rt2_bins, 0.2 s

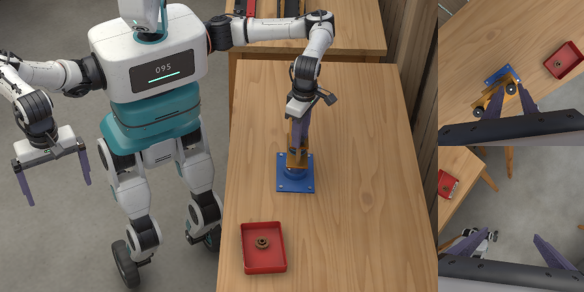R 472 -407 1193, 0 0 -100, 0 -100 0, 128. L 457 288 1031, 0 0 -100, 51 -86 0, 38. Camera 1532 -491 2301, -64 31 -70, 45 89 -2

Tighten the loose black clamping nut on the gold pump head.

0 128 128 128 128 128 128 0 128 128 128 128 128 128 254
